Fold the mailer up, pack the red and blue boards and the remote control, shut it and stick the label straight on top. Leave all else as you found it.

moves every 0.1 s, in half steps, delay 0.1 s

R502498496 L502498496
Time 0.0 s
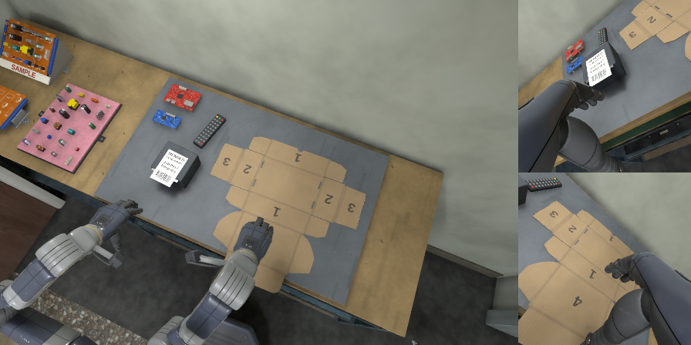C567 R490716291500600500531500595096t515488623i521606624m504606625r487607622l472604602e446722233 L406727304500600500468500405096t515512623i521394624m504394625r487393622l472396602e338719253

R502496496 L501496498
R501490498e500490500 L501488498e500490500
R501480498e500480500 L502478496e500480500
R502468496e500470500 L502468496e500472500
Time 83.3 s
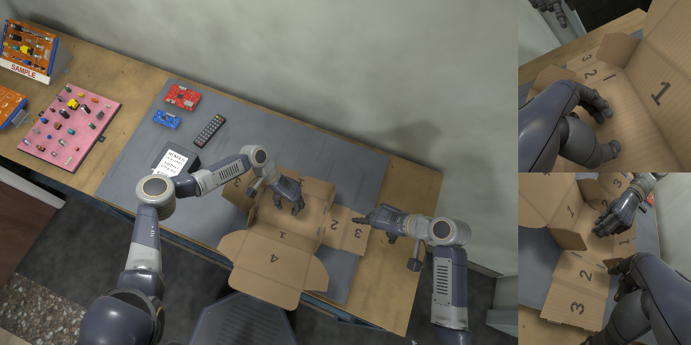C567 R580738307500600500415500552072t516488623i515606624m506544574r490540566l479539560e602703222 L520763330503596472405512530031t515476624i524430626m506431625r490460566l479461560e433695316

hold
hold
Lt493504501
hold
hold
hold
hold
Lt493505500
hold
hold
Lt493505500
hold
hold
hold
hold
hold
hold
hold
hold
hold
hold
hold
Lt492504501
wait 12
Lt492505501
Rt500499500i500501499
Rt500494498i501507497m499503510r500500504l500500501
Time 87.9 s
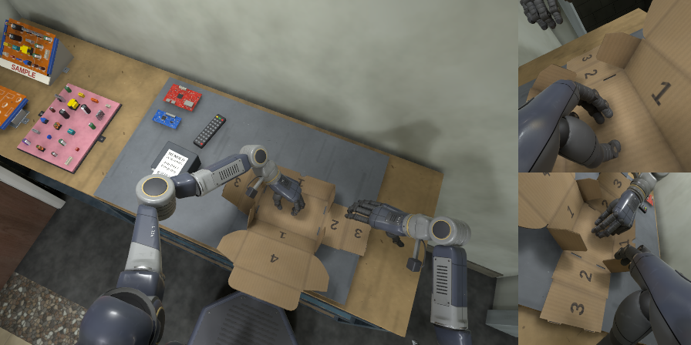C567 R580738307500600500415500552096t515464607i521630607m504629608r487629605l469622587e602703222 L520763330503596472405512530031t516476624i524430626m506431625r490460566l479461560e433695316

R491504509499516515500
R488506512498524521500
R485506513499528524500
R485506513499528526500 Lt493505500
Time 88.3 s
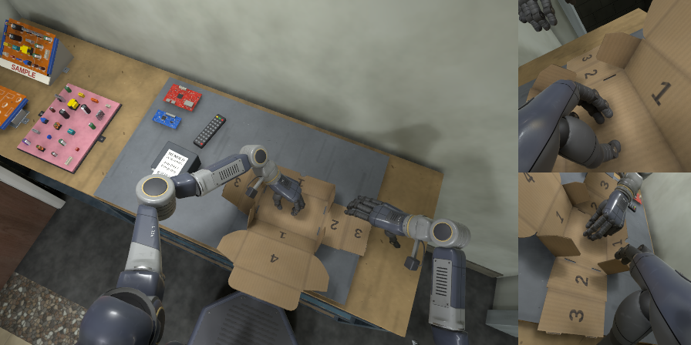C567 R578739309488599500423491563096t515464607i521630607m504630608r487631605l469625583e600708220 L520763330504596472405512530031t516476624i524430626m506431625r490460566l479461560e433695316

R485508513499526526500
R488508512499526524500
R486508511499526524500e485528481
R485508513499526524500e483528481
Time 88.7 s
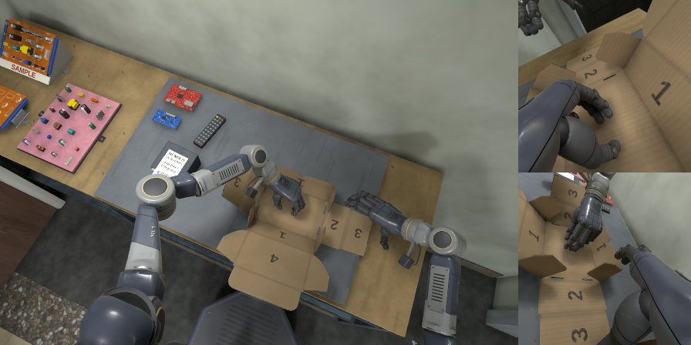C567 R574740312469595504441478578096t515464607i521630607m504630608r487631605l469625583e596714217 L520763330504596472405512530031t516476624i524430626m506431625r490460566l479461560e433695316

R485508513499526524500e478530481
R486508511499526524500e476532482
R484508510499526524500e474534481 Lt492505501
R486508511499526526500e472534480
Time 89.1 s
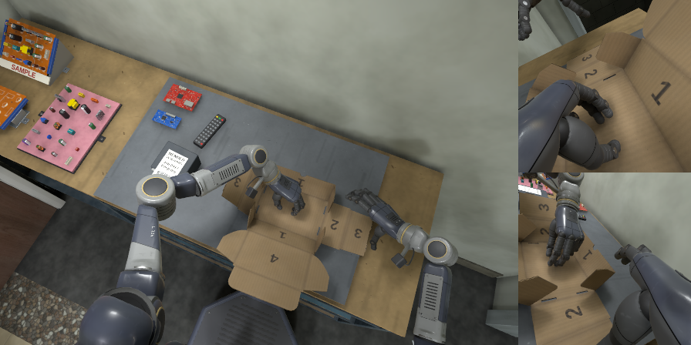C567 R570742315453588511463469587096t515464607i521630607m504630608r487631605l469625583e591721213 L520763330504596472405512530031t516476624i524430626m506431625r490460566l479461560e433695316

R486510511499526526500e468532480
R484510510499526524500e466532479
R484510510499526524500
R480512513499526524500
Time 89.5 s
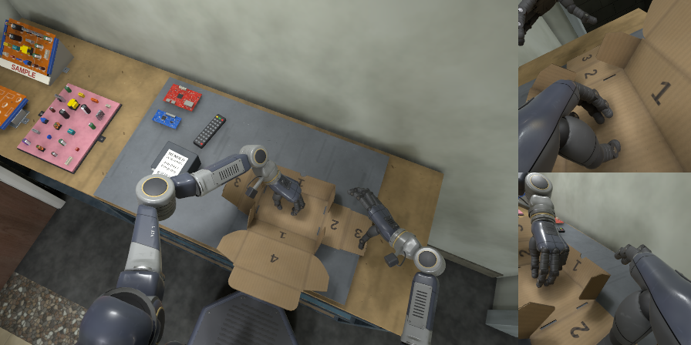C567 R566743317441577522488465593096t515464607i521630607m504630608r487631605l469625583e583729209 L520763330504596472405512530031t516476624i524430626m506431625r490460566l479461560e433695316

R473514514497526525500
R459520516491520522500
R439530520485506513500
R437540520484498506500e499500520
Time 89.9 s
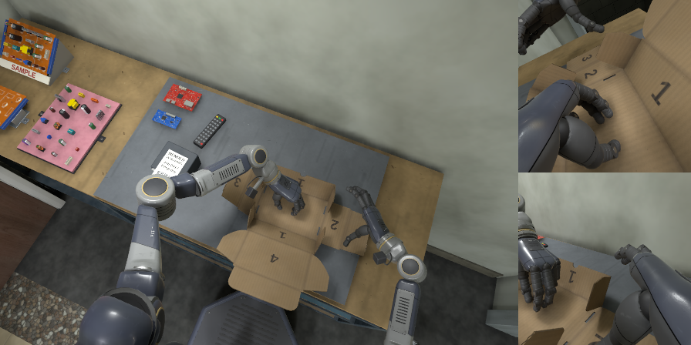C567 R559747321432568529509469595096t515464607i521630607m504630608r487631605l469625583e576734208 L520763330504596472405512530031t516476624i524430626m506431625r490460566l479461560e433695316

R456544512490498502500e497502512 Lt493505500
R476538499496500500500
R485530486497504501500
R489522477
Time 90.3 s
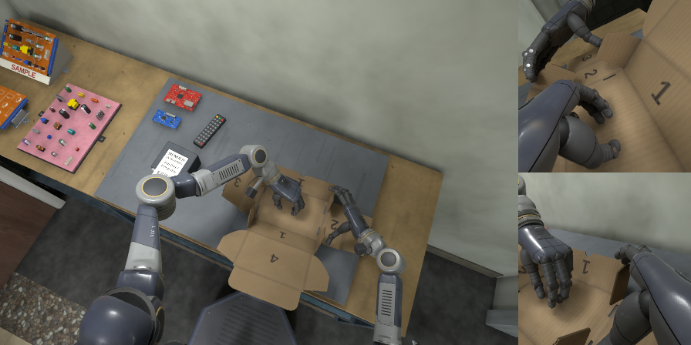C567 R550755322431568524509475596096t515464607i521630607m505632607r488633603l469625583e573736208 L520763330504596472405512530031t516476624i524430626m506431625r490460566l479461560e433695316

R484520472498504499500m498497502
R483518472496504500500r498493505
R483512472495506502500m496495503 Lt493504501
R479512474493512501500r501494504
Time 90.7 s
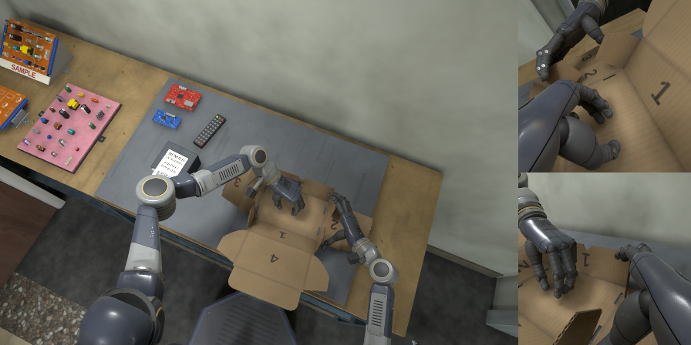C567 R547757317432568528514474596096t515464607i521630607m508633606r486633602l469625583e564740201 L520763330504596472405512530031t515476624i524430626m506431625r490460566l479461560e433695316

R474512485493522501500m495494504r502494504e425522472
R476508495495524502500m494494504r503494504e423520480
R487506500496514503500r503494504
Rm493496502
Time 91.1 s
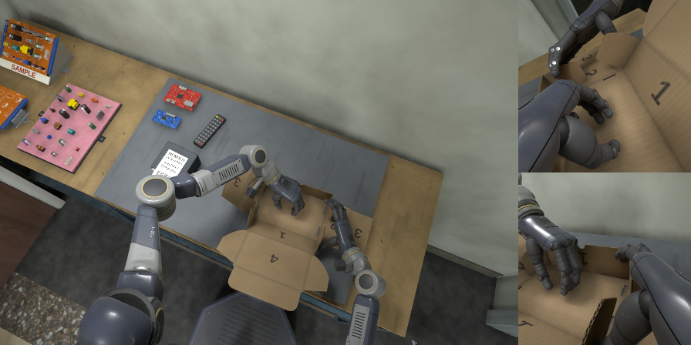C567 R544758314437568537527475593096t512463606i521630607m508630608r486631604l469625583e551743197 L520763330504596472405512530030t515476624i524430626m506431625r490460566l479461560e433695316

Rt505500500m492498501r504496503
Rt506500500
R494506504t505505505i500493506m494494505r503493506l502495506
R497504505t505512510i500487510m496489509r502487510l503490511
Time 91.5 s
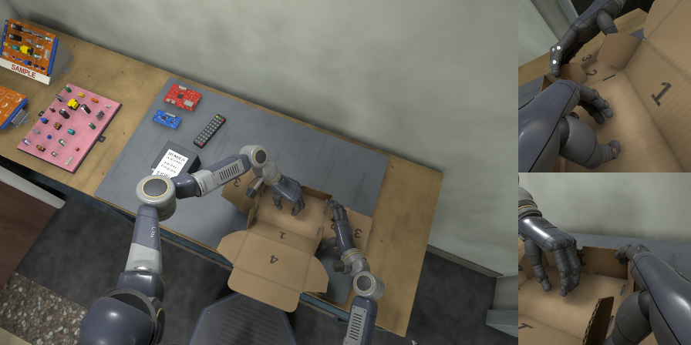C567 R544758314438568538528474592096t511464606i521630607m507628609r486630605l469625583e551743197 L520763330503596472405512530031t515476624i524430626m506431625r490460566l479461560e433695316

R498502508i500487510m496489509r502487510l503490511
R500502509494502504500t504512509i500487509m496488509r502486510l501489510
R500504509t504511508i500491506m496487509r502485509l500490508 Lt494503501
R498504508t504510507m495493504r502491505l500495504
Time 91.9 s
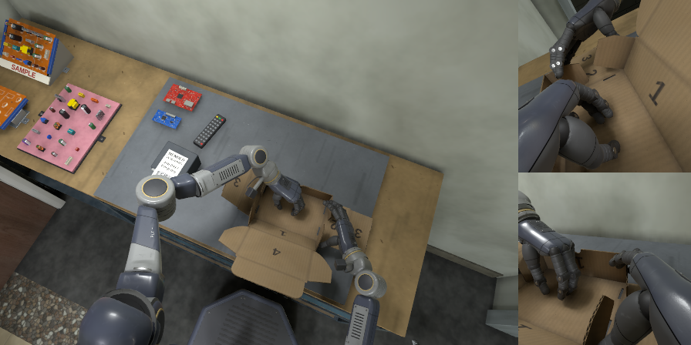C567 R545756315438568538529475592096t512470612i521614620m509619619r486622614l472612597e553743198 L520763330504596472405512530031t515476624i524430626m506431625r490460566l479461560e433695316

R498504508492500503500t503501502i500496502m495491504r502490505l500496502
R500504509t503499499i500496501m495496500r502488505l500496503
R502502510t503500499i500496501m495496500r502489505
R505502509t503505502i500495503m495495502r502488504l500496503
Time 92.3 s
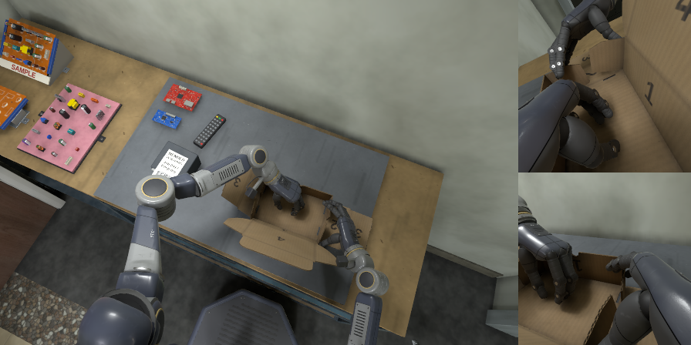C567 R546755317438569538529476593096t513472614i521607623m509612622r485615618l472606601e557742199 L520763330504596472405512530030t515475625i524430626m506431625r490460566l479461560e433695316

R503502508t502506503 Lt494505501
hold
Rt501506503i499494502m496495502r503489502l500497501
Rt501508503i499494502m496494502r503488502l500497502 Lt494505500
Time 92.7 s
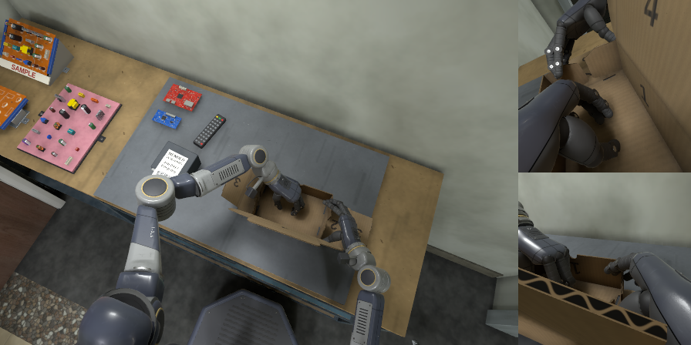C567 R547754318438569537529476593096t514478617i521603625m509608624r485611619l472602603e558742200 L520763330504596472405512530030t515475625i524430626m506431625r490460566l479461560e433695316

Rt501509504i500494502
Rt502510504i500495501m495495501r503489502l500498501 Lt494505500
Rt502509503i500495501m495495501l501497501 Lt494505500
Ri500497500r503489502l501497501
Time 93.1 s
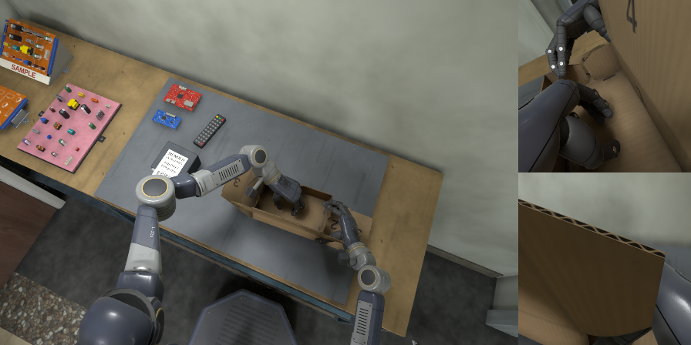C567 R547754318438569537529476593096t513484620i521595627m509604625r485607620l472599605e559742200 L520763330504596472405512530031t515476624i524430626m506431625r490460566l479461560e433695316

Rt501504500i500500499
R497508501494500504500t501501500i500503499m495497501 L496516498t495511501i500495500m500494500
Rt501500499i500504499m495497500 L496498498t495521500i500487500m500486500
R497508501t501499500 L493472501t495526499i500486500m500485500
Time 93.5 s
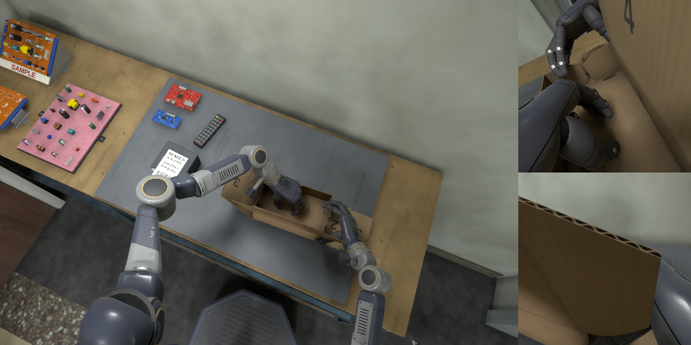C567 R547754318437569537529476593096t514483620i521595626m509604625r485606619l473596606e559742200 L520763330503596472405512530034t514477624i524427626m506427626r490460566l479461560e433695317

Rt501499500i500502499m495498500 L489442504500498496500t497525498e472472507
L488420503503498495500t502504500e463460507
Rt501500500i500502500 L483406503506498492500t504493501e455454505
Ri500502500 L479398507508496488500t504490501e448452502
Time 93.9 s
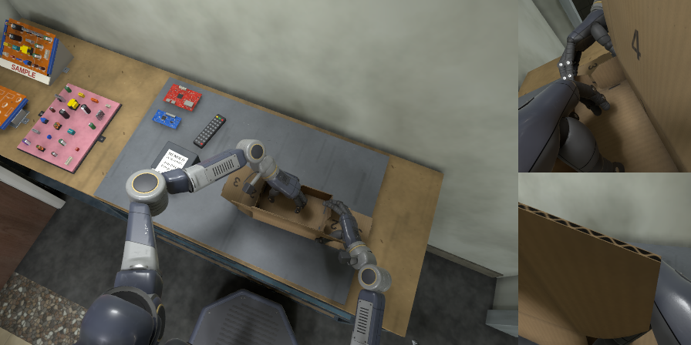C567 R547754318438569537530476593096t514480619i521597626m509603625r485605620l473596606e558742200 L518752331506596473405514529072t511502623i524415626m506415626r490460566l479461560e427690318

Rt501501500 L468400511509494486500
L455412516511494487500
L431438524509494486500e425484475
L410464530506494487500e423500467
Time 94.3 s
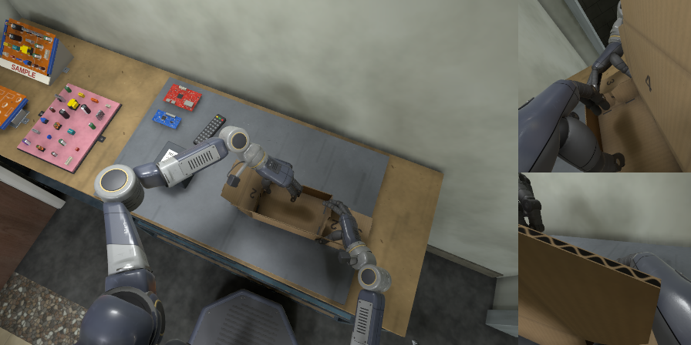C567 R547754318437569537530477593096t515479618i521598626m509603625r485605620l473596606e558742200 L510729335517597482406521527062t515492624i524415626m506414626r490460566l479461560e409680315

Rt500501501 L399482533506494487500e425508462
L397490534506494487500e433518459
L397496534506492487500e438522454
L398504531506488487500e442526450
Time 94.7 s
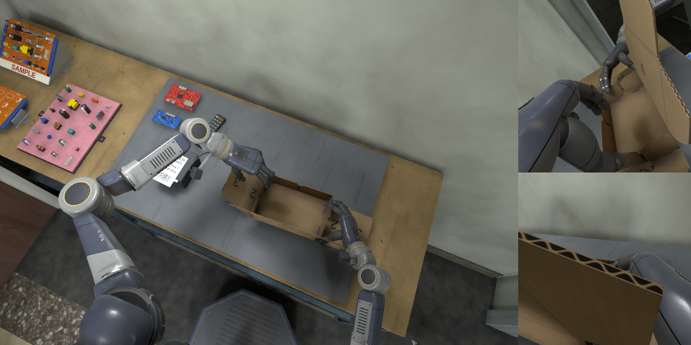C567 R547754318438569537530477593096t515479618i521598626m509603625r485605620l473596606e559742200 L488725343528595488407530523062t515492624i524415626m506414626r490460566l479461560e393684305

L403516526506480487500e444532442
L410530521503472488500e447538434
L421538513502468487500e454542431
L434544508499468488500e463544433
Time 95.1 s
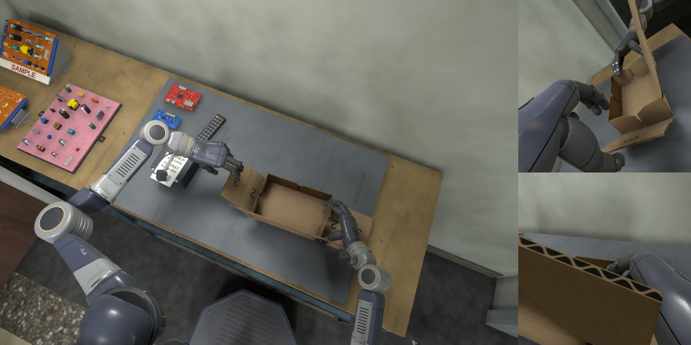C567 R547754318438569537530477593096t515478618i521598626m509603625r485605620l473596606e558742200 L470729348537593496408537511062t515492624i524415626m506414626r490460566l479461560e383689294

L446552505500468491500e476546439
L461560503499474493500e489548446
L487566498501486494500e504546469
L514562494501496494500e516542490
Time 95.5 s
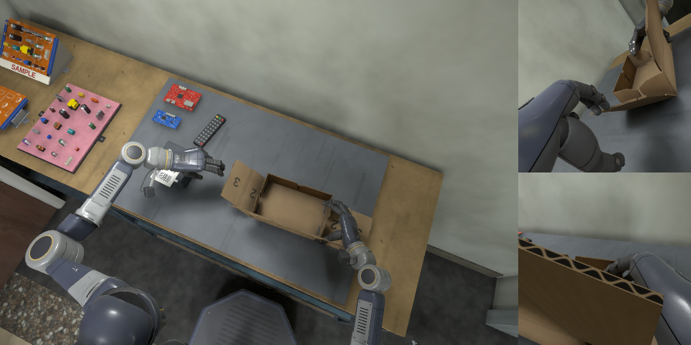C567 R547754318438569537530477593096t515478618i521598626m509603625r485605620l473596606e559742200 L457742350545589506412545489062t515492624i524415626m506414626r490460566l479461560e378702279

L537538489502504487500e524540501
L552514485502512479500
L559502484501518476500
L562496486501522474500
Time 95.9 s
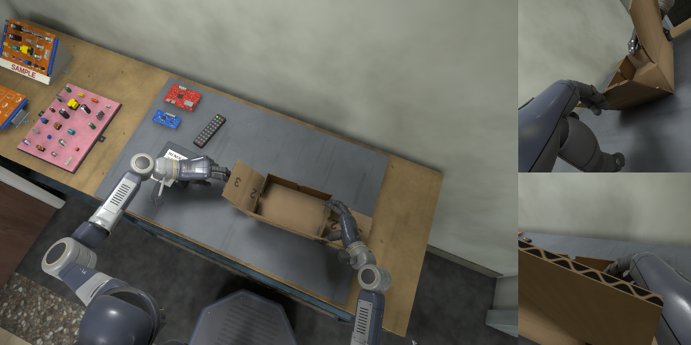C567 R547754318438569537530477593096t515478618i521599626m509603625r485605620l473596606e559742200 L466749348556583504417556494062t515492624i524415626m506415626r490460566l479461560e385711280

L564492487501524476500e544522537
L562494488499528479500e548510548
L560494491500530482500e559510553
L560498491498530486500e569512551
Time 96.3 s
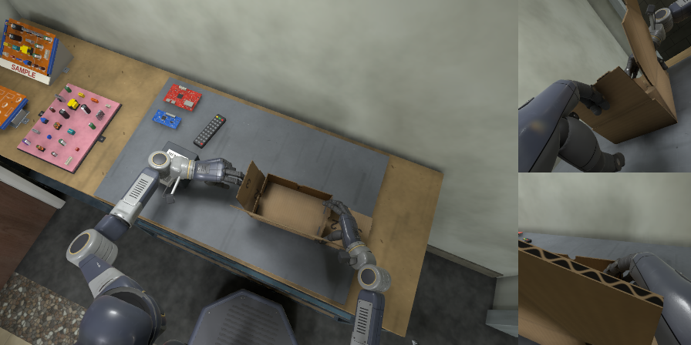C567 R547754318438569537530477593096t515478618i521599626m509603625r485605620l473596606e559742200 L480747345569572491429569509062t515492624i524415626m506415626r490460566l479461560e396715290

L557500488498528490500e564506547
L555500487500524496500i500499500e557502539
L551498487502516501500e544506524
L550500484501508507500e527502513
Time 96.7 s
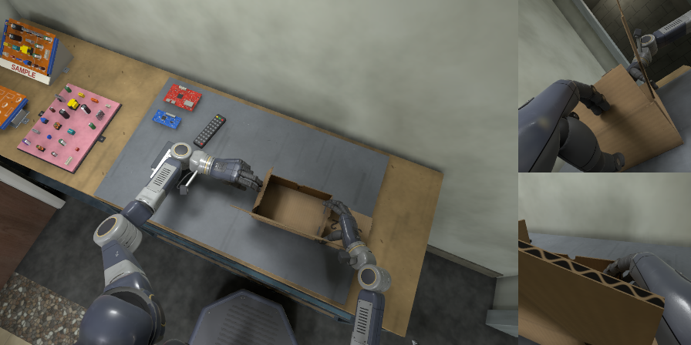C567 R547754318438569537530477593096t515478618i521599626m509603625r485605620l473596606e559742200 L491747342570567478436574521062t515492624i524416625m506414626r490460566l479461560e406716297

L546502482505502513500
L539502483506500516500
L522502491504500511500m500498500
L508502497
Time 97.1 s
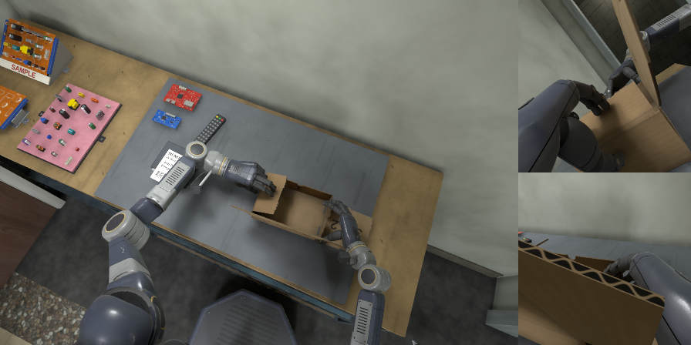C567 R547754318437569537530477593096t515478618i521599626m509603625r485605620l473596606e559742200 L501747339563574477431568525062t515492624i524414626m506415625r490460566l479461560e410716299

hold
Lt500499500
L501502498501498503500i500505500m500504501
L504506497505500513500
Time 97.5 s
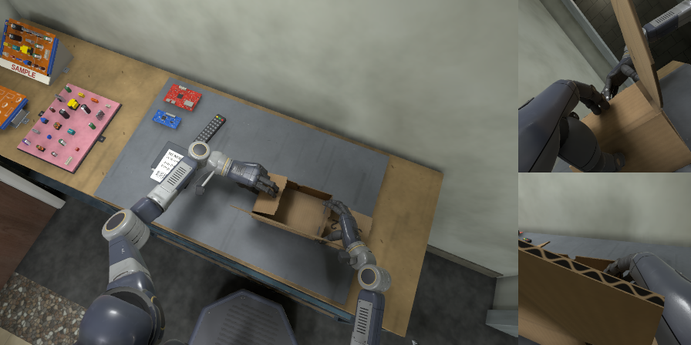C567 R547754318437569537530477593096t515478618i521599626m509603625r485605620l473596606e559742200 L501747339563575478430567525063t515492624i524415626m506414625r490460566l479461560e409716299

L505512498508500524500m500505500
L505514498510500529500i500505500m500505500
L503512499510500525500m500506500
L501508498506500514500t500492500m500504499e495480511
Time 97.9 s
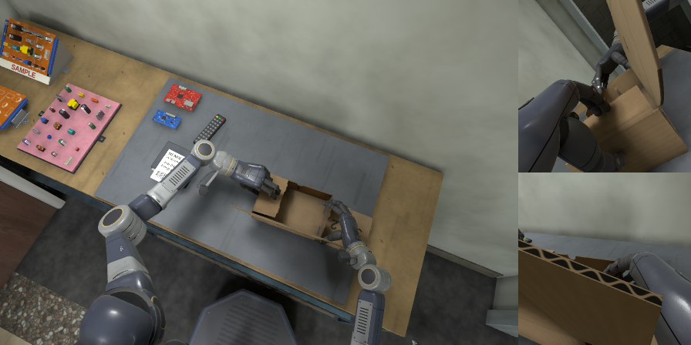C567 R547754318437569537529477593096t515478618i521599626m509603625r485605620l473596606e559742200 L502750339547586483419550530058t515492624i524420626m507418626r490460566l479461560e408711302

Lm500502499r500500499l500500499
Lt500491500i499504500m500503499r500500498l500500498
Lm500504500
Li500506499r500500498
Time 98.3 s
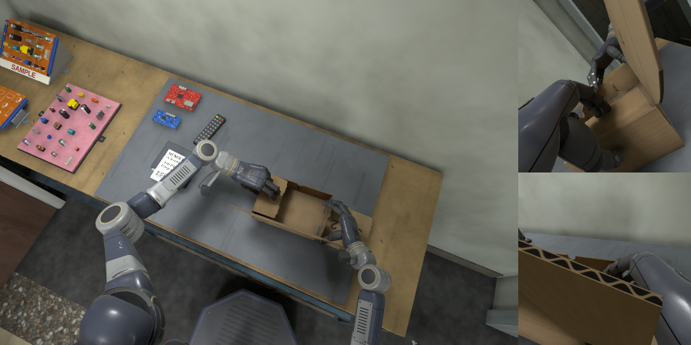C567 R547754318437569537530477593096t515478618i521599626m509603625r485605620l473596606e559742200 L502751339546587484418549530051t515487625i523421626m507420625r490460564l479461558e407710302

Lt501493499i500506499m500504500
L500502500502500505500
L500506500506500516500t500492499m500504499l500499499
L501510498508500524500i500504499
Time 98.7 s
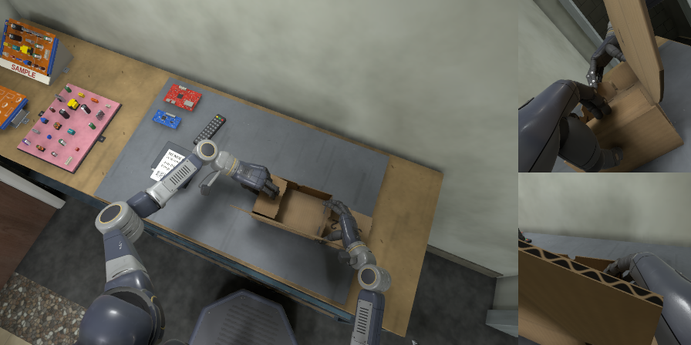C567 R547754318437569537530477593096t515478618i521599626m509603625r485605620l473596606e559742200 L501751339541590485415544531046t515484624i524424625m507423625r490460563l479461557e407708303

L501512498509500527500i500505500m500504500
L499510497507500521500t500495500i500505500m500504500
Lt500496500i499505500m500504500
Lt500496500i499505500m500504500
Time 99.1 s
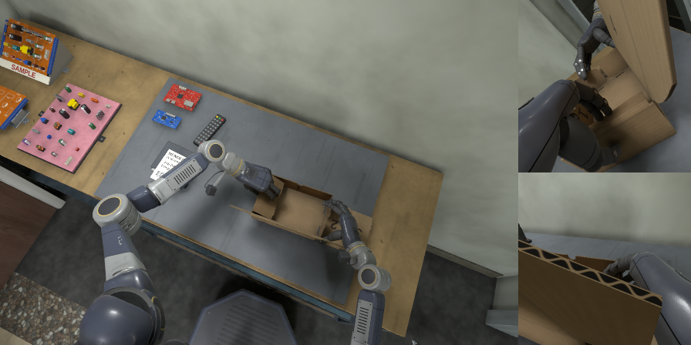C567 R547754318437569537529477593096t515478618i521599626m509604625r485605620l473596606e559742200 L501753339527596490410529532037t515479624i524427625m507427625r490460563l479460557e407704306

Lt500496499i500506499m500504499
Lt501495499
L500502500502500505500
L500506500506500516500t501495500
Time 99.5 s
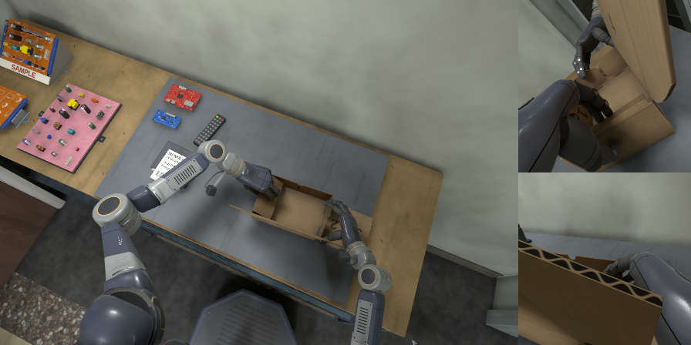C567 R547754318437569537530477593096t515478618i521599626m509604625r485605620l473596606e559742200 L501754339526596491409528532033t515478623i524430625m507429624r490460563l479460557e407703306

L498510499508500524500e507464521
L498512499509500527500i499504500m499502500e512456526
L498510499509500522500t500497500i499504500e513468520
L498506499506500512500t500497499m500502500
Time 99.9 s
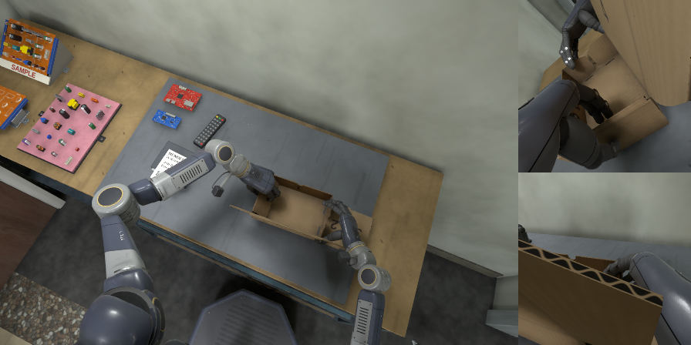C567 R547754318437569537530477593096t515478618i521599626m509604625r485605620l473596606e559742200 L500756339508600497406509534027t516474624i524432625m506431624r490460563l479460557e409695311

L498502499t500496499m500502500
Li500503500
Lm500502500
L500500500501500503500
